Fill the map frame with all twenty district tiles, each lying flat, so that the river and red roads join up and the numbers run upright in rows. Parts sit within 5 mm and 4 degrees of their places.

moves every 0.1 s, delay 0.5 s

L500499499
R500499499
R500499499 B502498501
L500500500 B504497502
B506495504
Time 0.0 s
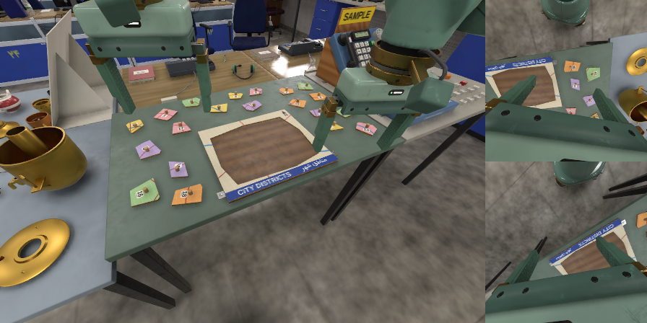C548 R550560310500600499400500497110e615519281 L473541314500600500400500497110e409497281 E498547

B507494505
B509492506
B511491507
B512489508
L500500500 B514488509
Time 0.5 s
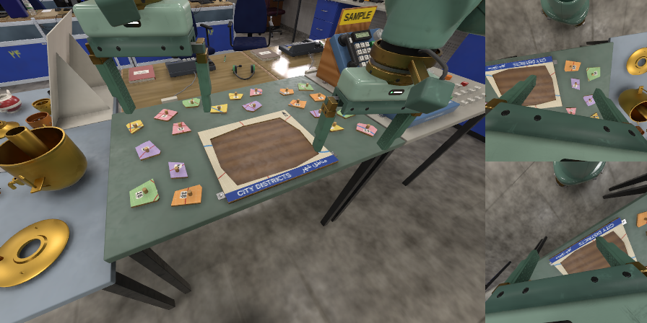C548 R550560310500600499400500497110e614519281 L473541314500600500400500497110e409497281 E498547

B516486510
B517485511
B519484513
B520483513
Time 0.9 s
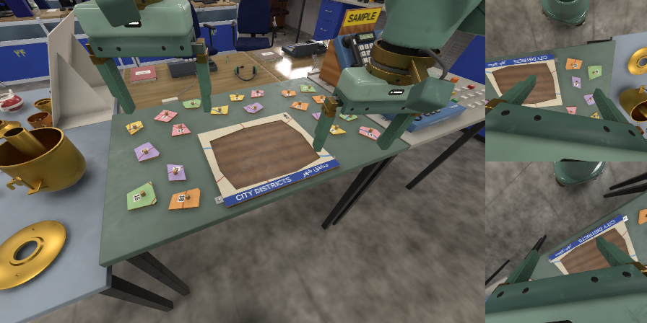C548 R550560310500600499400500497110e614519280 L473541314501600500400501497110e409497281 E498547

B521482514
B523481515
B524480515
B524479515
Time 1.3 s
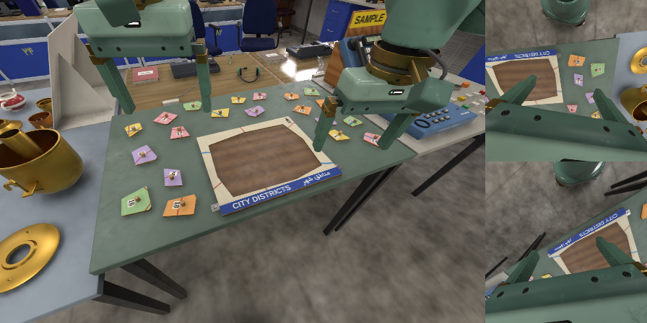C548 R550560310500600499400500497110e615519281 L473541314501600500400500497110e409497281 E498547

B525478516
B526478517
B527478517
B527477517
